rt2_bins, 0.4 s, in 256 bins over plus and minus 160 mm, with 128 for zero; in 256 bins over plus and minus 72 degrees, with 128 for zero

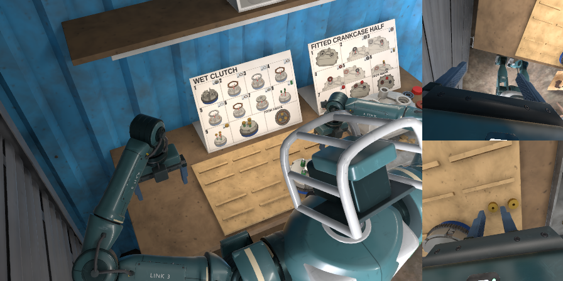R 471 -323 57, 0 0 -100, 0 -100 1, 34. L 336 319 338, 0 -1 -100, 0 -100 1, 110. Base. Camera -271 389 1126, 65 -23 -73, -39 -92 -6

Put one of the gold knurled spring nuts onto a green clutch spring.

0 128 128 110 128 128 129 177 128 128 128 128 128 128 0 128 128 128
